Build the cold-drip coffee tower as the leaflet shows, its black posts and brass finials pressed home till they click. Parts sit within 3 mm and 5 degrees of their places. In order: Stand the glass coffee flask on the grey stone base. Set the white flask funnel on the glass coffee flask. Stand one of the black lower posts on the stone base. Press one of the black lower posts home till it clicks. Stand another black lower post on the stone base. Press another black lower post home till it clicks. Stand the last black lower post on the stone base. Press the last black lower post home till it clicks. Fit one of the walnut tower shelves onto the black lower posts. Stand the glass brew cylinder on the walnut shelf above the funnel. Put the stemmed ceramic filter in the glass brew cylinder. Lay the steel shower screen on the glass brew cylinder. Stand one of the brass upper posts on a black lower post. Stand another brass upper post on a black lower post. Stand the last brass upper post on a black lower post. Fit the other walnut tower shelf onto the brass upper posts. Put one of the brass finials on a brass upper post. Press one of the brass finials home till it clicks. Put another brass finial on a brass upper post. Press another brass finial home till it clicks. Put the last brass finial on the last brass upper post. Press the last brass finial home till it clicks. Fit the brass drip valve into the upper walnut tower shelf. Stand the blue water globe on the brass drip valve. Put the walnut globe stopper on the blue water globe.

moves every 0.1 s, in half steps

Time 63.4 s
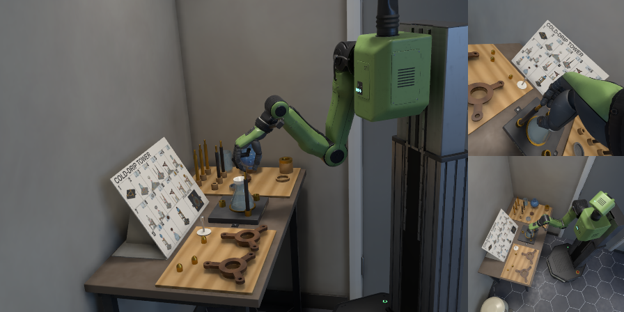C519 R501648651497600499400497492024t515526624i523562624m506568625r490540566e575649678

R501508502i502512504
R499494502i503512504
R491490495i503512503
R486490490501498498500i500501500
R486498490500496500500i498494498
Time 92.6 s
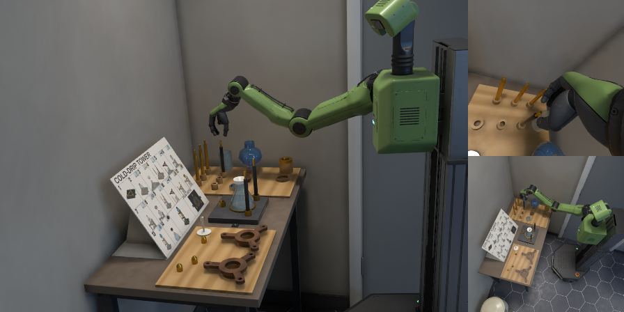C519 R474645750501600500423501564031t514524625i524569625m507569625r490540566e555632718

hold
R500502500
hold
hold
R500516500500502500500
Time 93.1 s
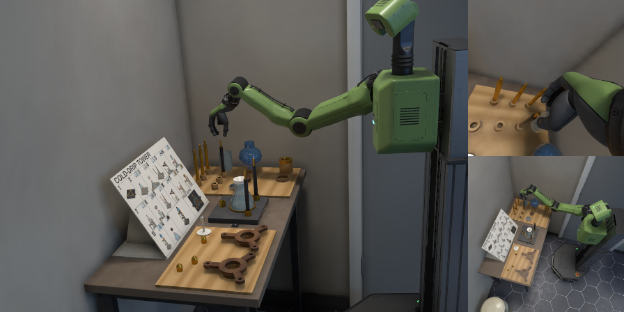C519 R474645751500600500423500564031t514524625i524569625m507569625r490540566e556632719

R500536500
R500554500
R500566500
R500572500
R500572500
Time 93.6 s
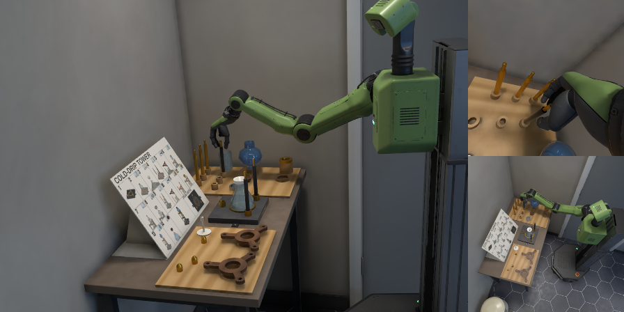C519 R474660751500600500424500565031t514524625i524569625m507569625r490540566e559639718

R500562500
R501552498
R501538498
R500524500
R500510500
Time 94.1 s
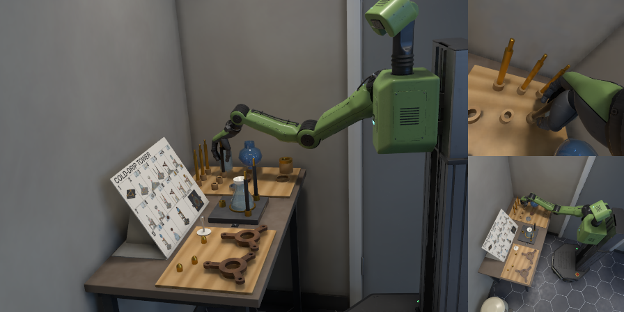C519 R474673751500600500424500564031t514524625i524569625m507569625r490540566e562643717

R500502500
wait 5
R499500502
hold
hold
hold
Rt501509500i498496500m498496501
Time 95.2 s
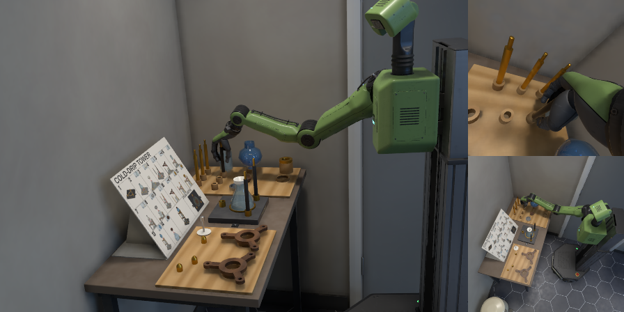C519 R474673751500600500424500564031t514524625i524569625m507569625r490540566e562643717

Rt501510500
Rt501510500i498496500m498496501
Rt502511499i499496500m499496501
Rt501510498i500496500m499496500
Rt501507499i500496500m500495500
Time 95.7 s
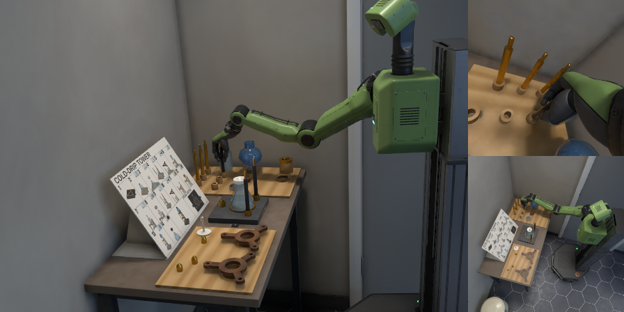C519 R474673751500600500424500564010t516538624i522563625m504563627r490540566e562643717

Rt501509498i500496500m500494499
Rt501513496i499496500m500494499
Rt501515495i499496500m500493498
Rt500515495m501493498
R500500500t499516495
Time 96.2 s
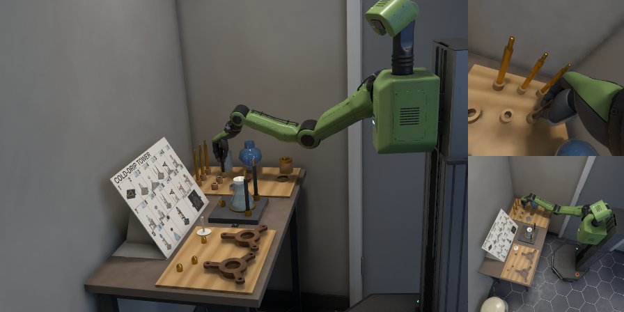C519 R474673751500600500424500564005t517540624i521562627m504559627r490540566e562643717

Rt498515494
R500498500t497514494i500495499
R500488500
R499476502
R499468502
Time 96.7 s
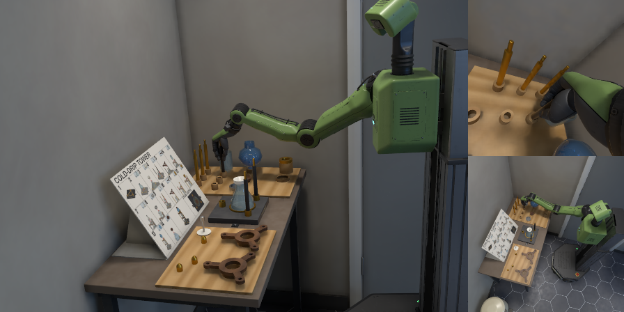C519 R474671751500600500424500564005t515540624i522561627m504559627r490540566e561643717

R500466500
R500472500
R502480501
hold
R500498500
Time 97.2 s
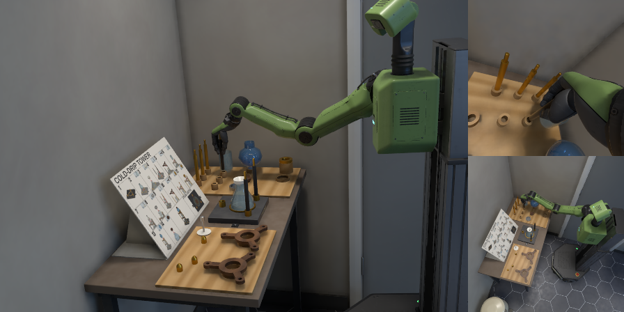C519 R474665751500600500424500565005t515540624i522561627m504559627r490540566e560641717

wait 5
R501500498
hold
hold
hold
R501492482500496500500
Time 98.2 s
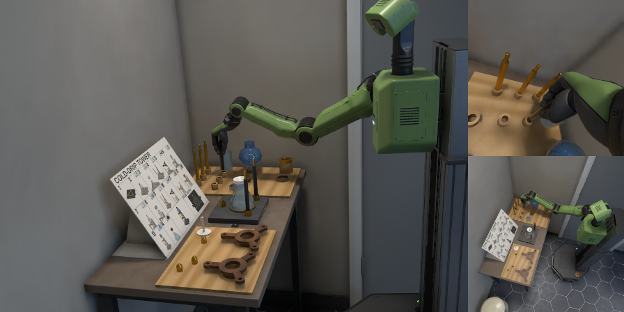C519 R474665751500600500423500564005t515540624i522561627m504559627r490540566e560641717

R500484461499492498500
R500478438499486498500
R498476421501480498500
R498480408500476500500
R498482400498474499500
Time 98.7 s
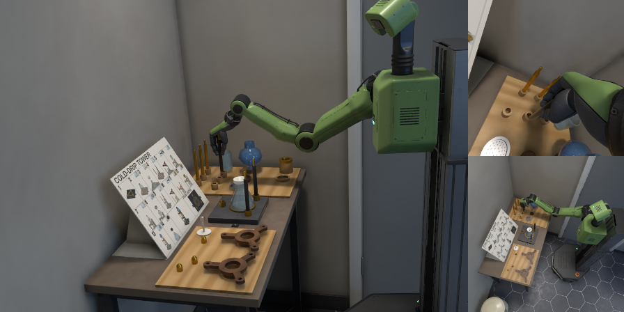C519 R474659731501600500413501550005t515540624i522561627m504559627r490540566e559644710

R499488396498472499500
R499490394500470500500
R501494395500468500500
R501496395499466498500
R501498395499466498500
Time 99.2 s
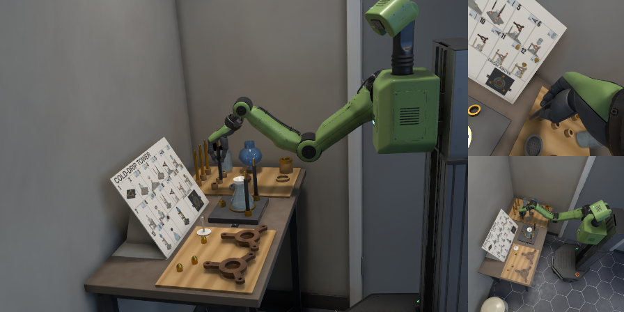C519 R474658702502600500402502522005t515540624i522561627m504559627r490540566e558649695

R503498395498466499500
R505502398499466502500
R504506402499468502500
R504508416498472499500
R502510432498478499500
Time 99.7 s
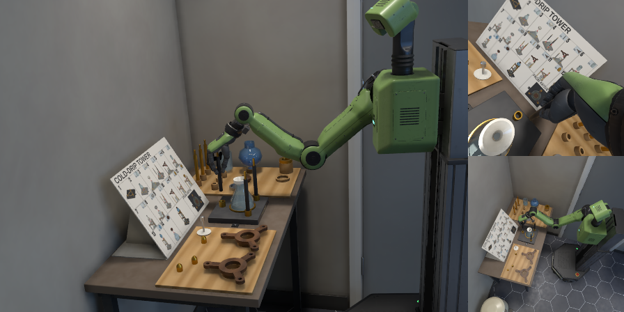C519 R475659677501600500400501493005t515540624i522561627m504559627r490540566e558651680

R501512451500484500500
R500510469500490500500
R500504484500494500500
R502502492
hold
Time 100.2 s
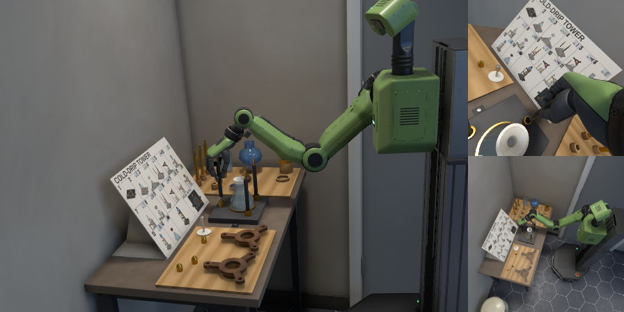C519 R476661671501600501401501485005t515540624i522561627m504559627r490540566e559652675

hold
R500498500
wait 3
R500510500501500498500
R500520500
R500524500
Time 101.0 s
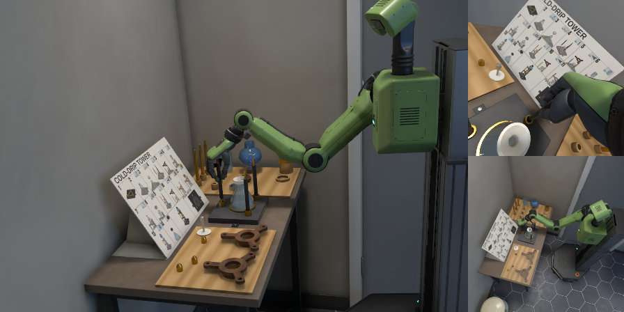C519 R476663671502600501401502485005t515540624i522561627m504559627r490540566e559653675

R500522500
R500518500
R500516500
R500510500
hold
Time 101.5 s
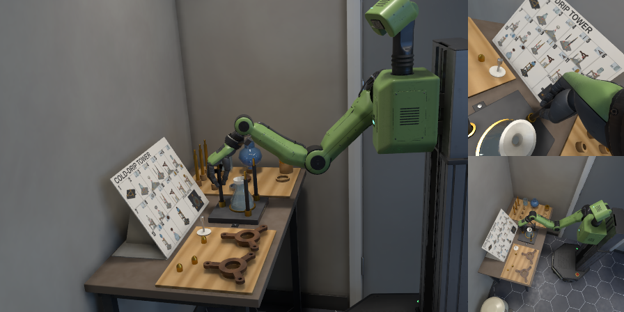C519 R476668671502600501401502485005t515540624i522561627m504559627r490540566e561654675

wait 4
R500498500
hold
hold
hold
R500508500
R500516500
R500514500
hold
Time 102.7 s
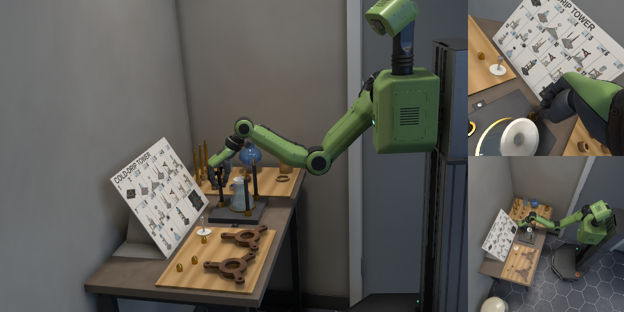C519 R475670672502600501401502485005t515540624i522561627m504559627r490540566e562655675

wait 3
R500502500
hold
hold
Rt499502499i500498499m500497498
Rt500499500i500499500m500499500
Rt500499500i500502500m500502500
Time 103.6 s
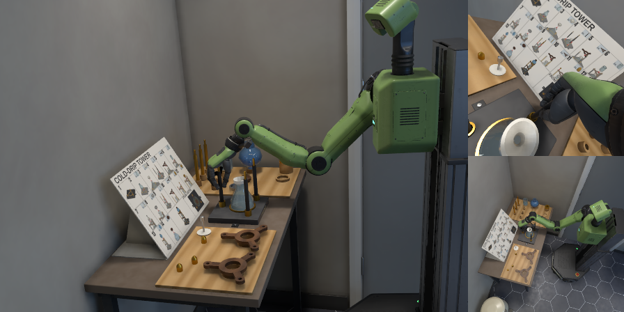C519 R475670672502600501401502485007t515538625i522561627m504560627r490540566e562655675

Rt500499500i499504500m500503500
Rt500497500i499505500m500504500
Rt500491500i500506500m500507500
Rt500489500i502505499m501507499
Ri502502499m502504499
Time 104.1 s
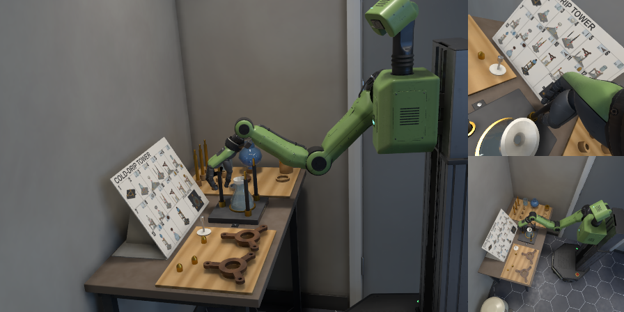C519 R476670672502600501401502485025t515529625i522568626m504568626r490540566e562655675

Ri502500499m502501499
hold
hold
Rm500499500
R498500501500502500500i500499500
R495500503
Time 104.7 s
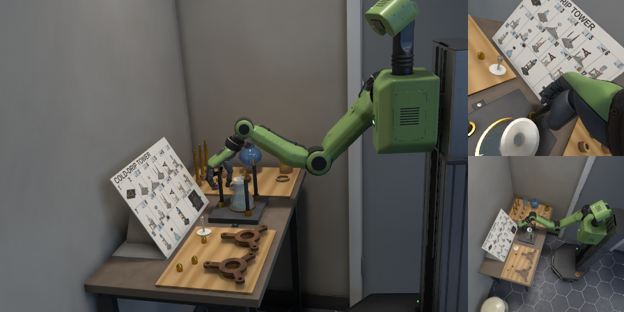C519 R475670672502600500401502486027t515526625i524568625m506567626r490540566e562655675

R496496501
R498490499499502504500
R501474498
R502456501499500502500
R500442500
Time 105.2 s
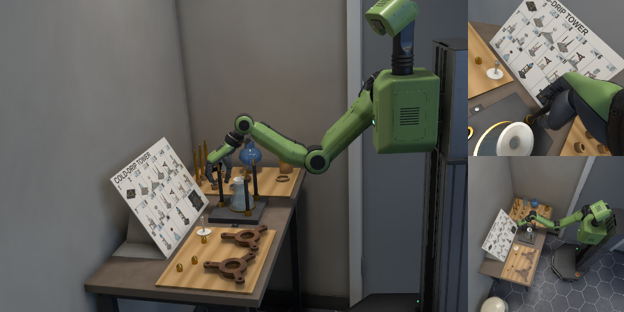C519 R475665672500600500401500487026t515526625i524567625m506567626r490540566e560654675

R500436500
R500436500
R500446500
R506456502
R514464508500502500500
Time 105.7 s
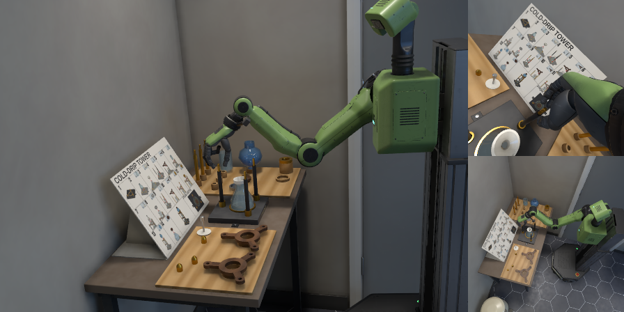C519 R475649672500600500401500487026t515526625i524567625m506567626r490540566e555647675

R517470513500504500500
R518472511
R512480507500502500500
R505490503
hold
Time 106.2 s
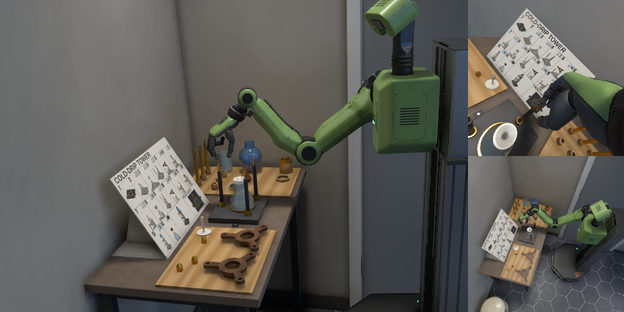C519 R479643674500600500401500489026t515526625i524567625m506567626r490540566e554646677

hold
hold
R502514501
R500526500
R498528499
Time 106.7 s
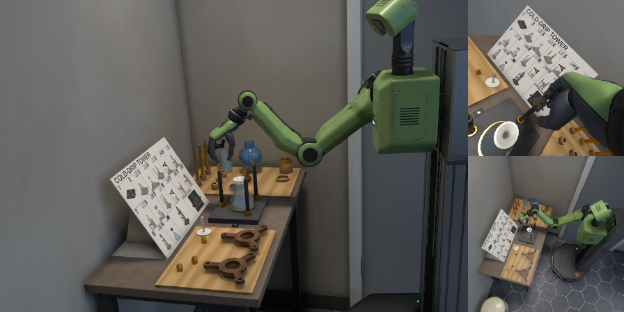C519 R479646674500600500401500489026t515526625i524567625m506567626r490540566e555647677

R496524499
R494526498
R494532500i501503501
R495532503i501505502
Ri501507503
Ri501509503
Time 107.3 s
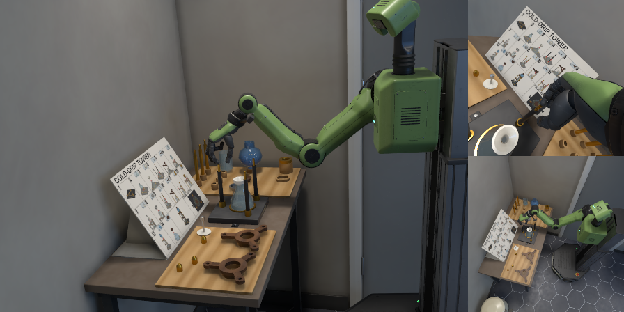C519 R477648674497600500401497490023t515526625i523562624m506567626r490540566e556648676

Ri501510503
R499526504i502511503
R499512504i502512503
R497496503i502513504
R492490498i502513503
R488488493501498498500i500501500
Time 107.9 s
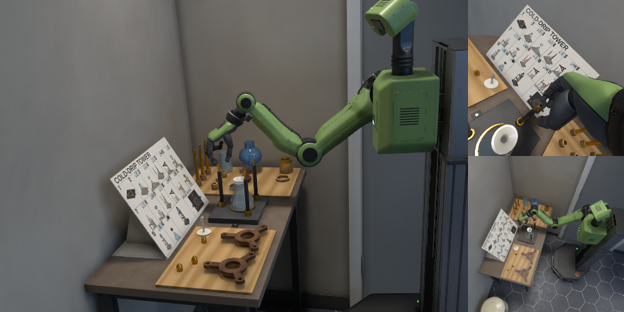C519 R477647674500600500401500489030t515526625i525574627m506567626r490540566e554647676

R489496489500496500500i499494499
R488510491i499493499
R491528494500498500500i499496499
R497540497i500498499
R500548500
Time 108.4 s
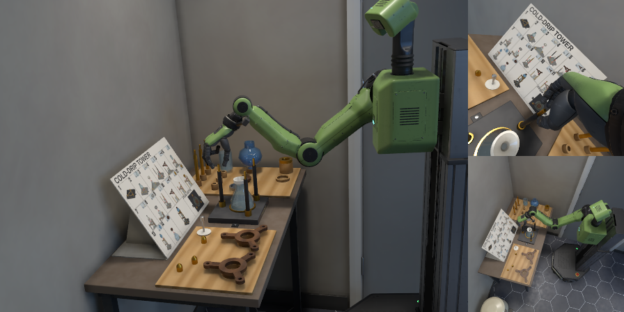C519 R474651672500600500401500487026t515526625i524567626m506567626r490540566e555647675

R500548500
R500540500
R500528500
R502514501
hold
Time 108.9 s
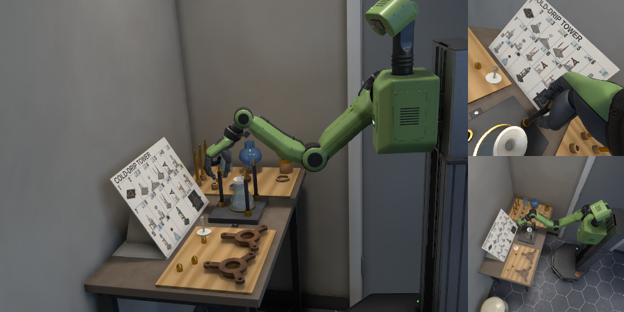C519 R475660672500600500401500487026t515526625i524567625m506567626r490540566e559652675

hold
hold
Rt500506500i500495500m500494500
hold
Rt500506500i500495500m500494500
Rt500505500i500494500m500494500
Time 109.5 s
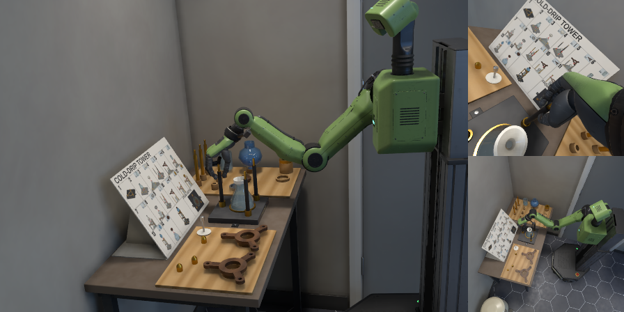C519 R475660672500600500401500487014t515532625i524562626m506561626r490540566e559652675

Rt500505500i500495500m500494500
Rt500505500i500494500m500494500
Rt500501499i500494499m500496499
Rt500503499i500497500m500498499
Rt500510497i499497498m500495497
R500500500t501517495i498495497m500493496r500500497
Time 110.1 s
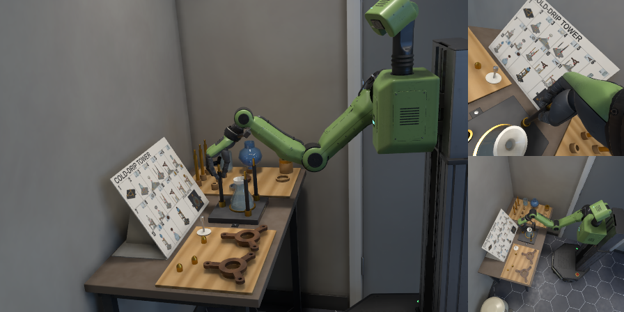C519 R475660672500600500401500487006t515535625i524556625m506556626r490540566e559652675

Rt502520493i498492497m499491496
Rm499491496r500500497
R498496499r500500497
R498492499t501516494i498493497m500493496
R498490499t501514495i498494498m500494497r500500497
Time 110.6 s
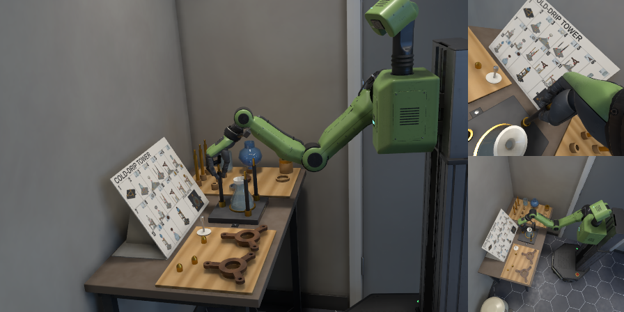C519 R475660672500600500401500487005t515536625i524555625m506555625r490540561e559652675

Rt501516494i498494497m500493496r500501497
R500490500t502518493i498493497
Rt502519493i498492497m500492496r500501498
Rr500501498
Rt501510497i499496498m500496498r500500499
Rt499500500i500500499m499500500r500499501
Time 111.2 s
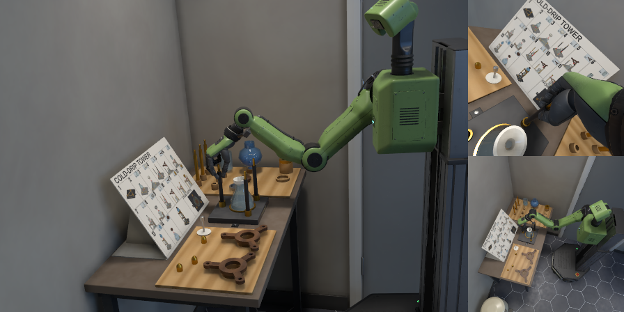C519 R475660672500600500401500487006t516535625i524556625m506555626r490541557e559652675

Rt500499500i500502500m500502500
Rt500498500i500503501m500503500r500500501
Rt500497499i500504500m500504500
Rt500493499i500507500m500509500r500500502
Rt500491500i500510500m500511500r500499505
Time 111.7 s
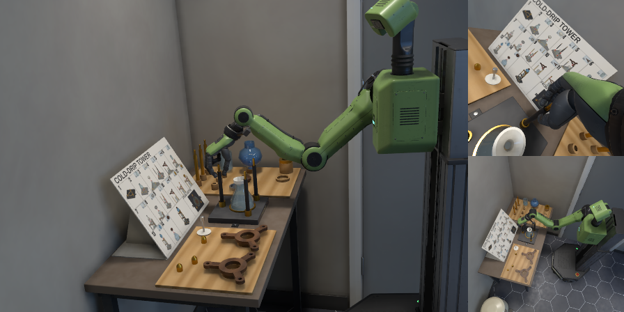C519 R474659672500600500401500487020t515528624i524563625m506563626r490540559e558651675

Rt500494500r500499506
Rr500500505
hold
Rr500500502
Rr500500501
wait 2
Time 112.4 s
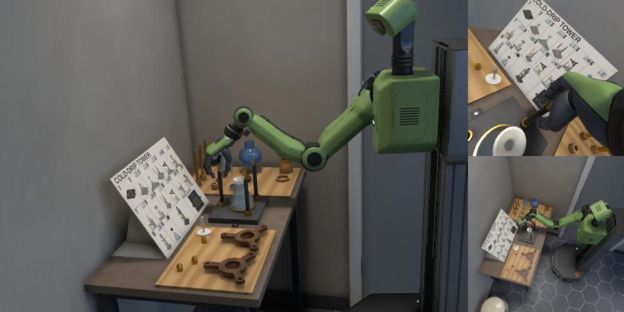C519 R475659672500600500401500487030t515524624i524569626m506569626r490540566e558651675

R500490500
R500472500
R500452500
R500436500
R508434510500504500500
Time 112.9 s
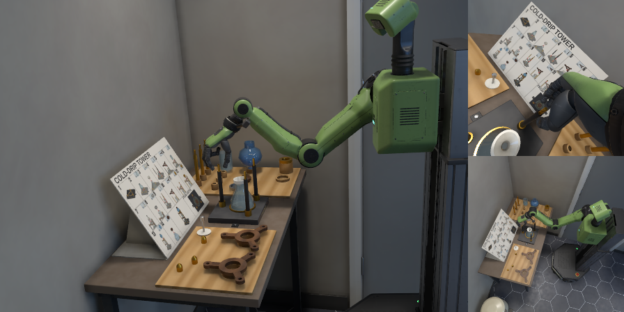C519 R475650672500600500401500487030t515524624i524569626m506569626r490540566e555647675

R521446530498514501500
R536466551496522501500
R549488563498524499500
R552502561501522498500
R544508553502518499500
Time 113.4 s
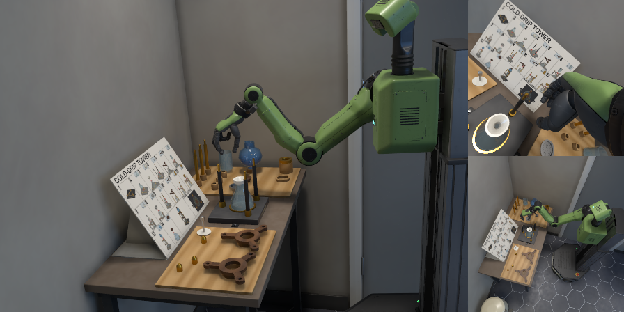C519 R485642685499600498400499505030t515524624i524569626m506569626r490540566e556649684

R535508540502514499500
R524504527502510499500
R514502516
R506502508500502500500
hold
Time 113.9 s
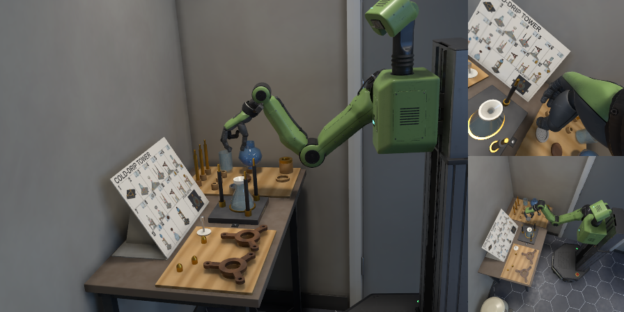C519 R491643692499600500401499513030t515524624i524569626m506569626r490540566e559652688

hold
hold
B500500502
B500500508
R500498500500500500500 B499500518
B498500528
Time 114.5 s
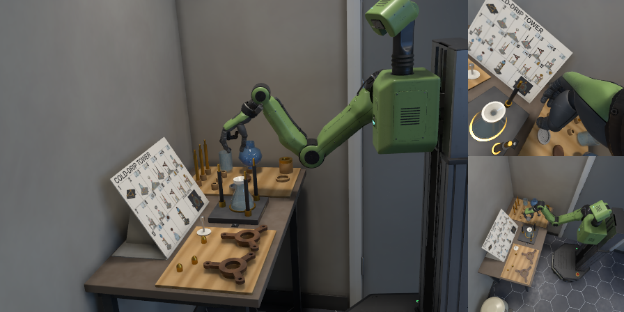C519 R489643688499600500401499511030t515524624i524569626m506569626r490540566e558652686

R499500498 B498500536
B498500544
B498500552
R501500498 B497500559
B497500565
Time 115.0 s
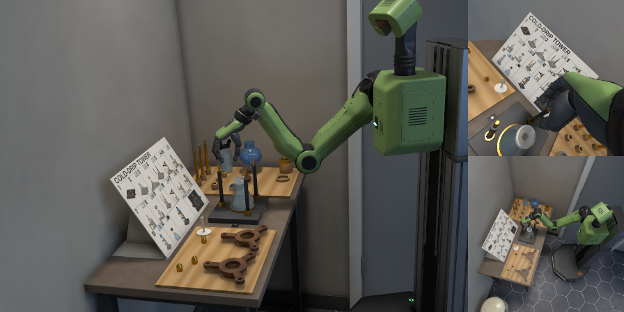C519 R484643661499600499400499493030t515524624i524569626m506569626r490540566e552652671

B497500569
B496500574
R499500498 B496500577
B496500580
B496500580
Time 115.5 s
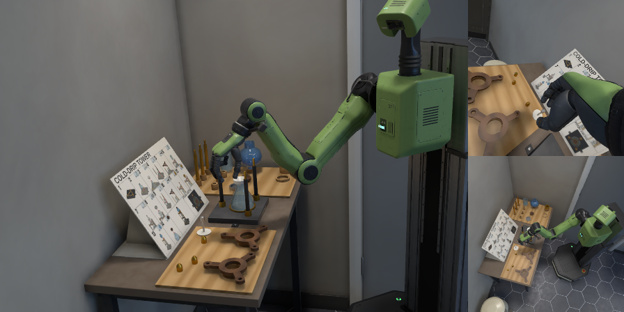C519 R485643617499600499406499465030t515524624i524569626m506569626r490540566e548652646

B496500580
B496500579
B496500577
B496500574
B497500569
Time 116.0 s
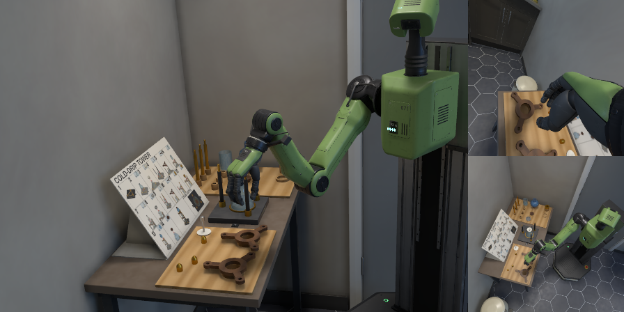C519 R500643573500600499421499439030t515524624i524569626m506569626r490540566e551652620

B497500563
B497500557
R501500502 B497500550
B498500542
B499500533
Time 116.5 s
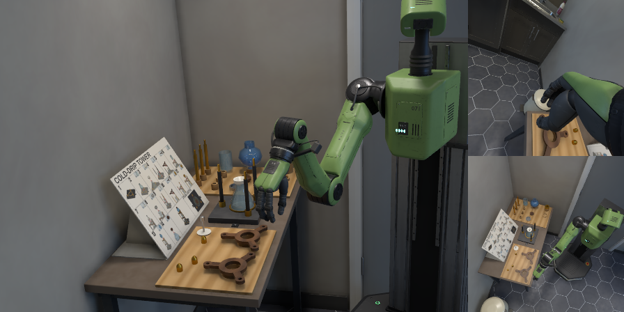C519 R518643547500600499435499424030t515524624i524569626m506569626r490540566e558652603

B499500525
R500500500 B499500516
R499498502
hold
hold
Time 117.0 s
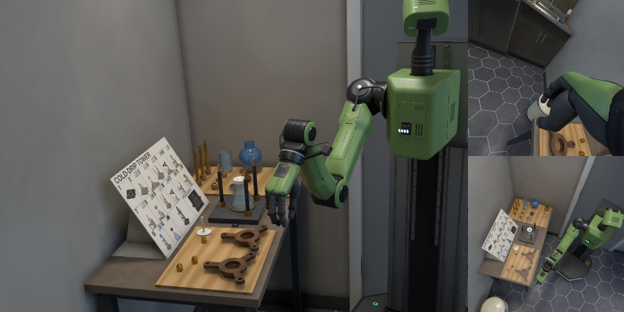C519 R523643541500600499439499421030t515524624i524569626m506569626r490540566e560652598

hold
hold
R494510515500506500500i500499500m500499500
R485522533500514500500t500501500
R478534552501522498500
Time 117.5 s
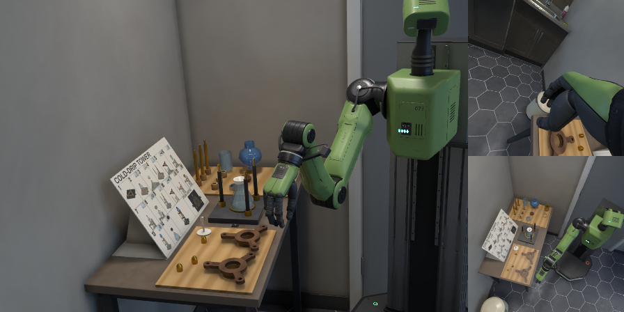C519 R521645544500600499435499424029t515524624i524568626m506568626r490540566e559655602

R474540566501526498500
R472544575502530501500
R472546582502534501500
R474544580501534498500
R475544578502536499500
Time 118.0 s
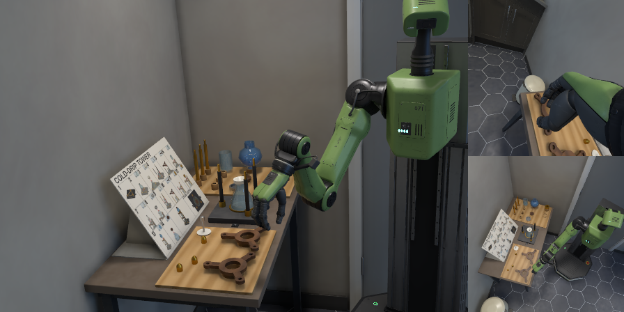C519 R514657564500600499416500446028t515525624i524568626m506568626r490540566e555664622

R477542579502534501500
R479540579501534502500
R480536582501536502500
R482536582501536502500
R484536583502532507500
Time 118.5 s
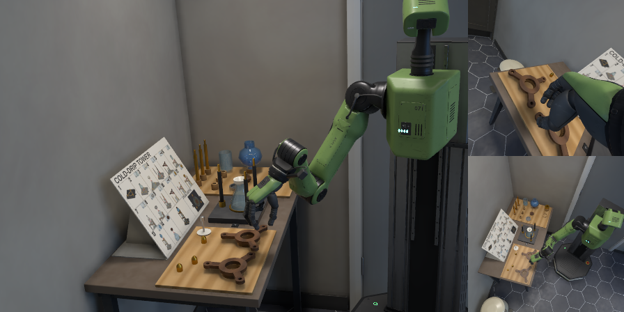C519 R508668586499600500403499477028t515525624i524568626m506568626r490540566e552667646

R482534584502530509500
R484526574499524510500
R487520563499518512500
R490514547499512510500
R493510533498508508500
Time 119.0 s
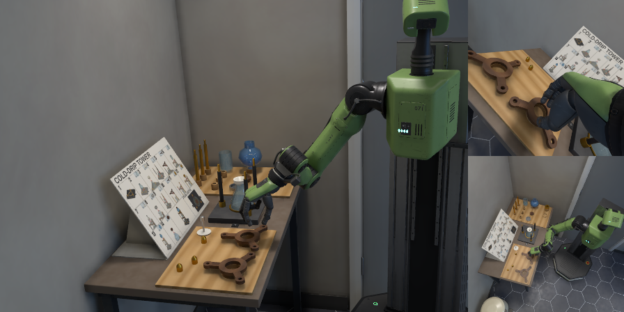C519 R504675605489599500401489498028t515525624i524568626m506568626r490540566e550664669

R496506515
hold
R500500500
hold
hold
hold
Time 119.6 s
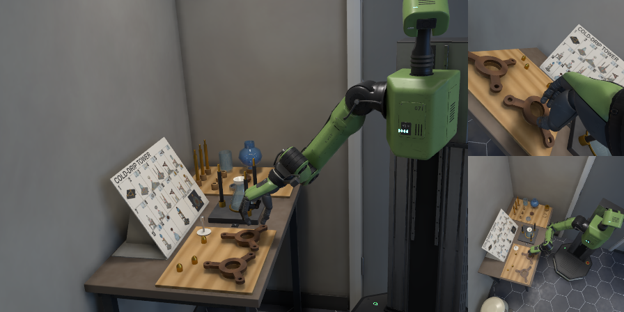C519 R504676607488599500401488499028t515525624i524568626m506568626r490540566e550663673

R499518502500498500500
R499536502500492500500
R501544504500490500500
R501544502500488500500
R501538502500490500500
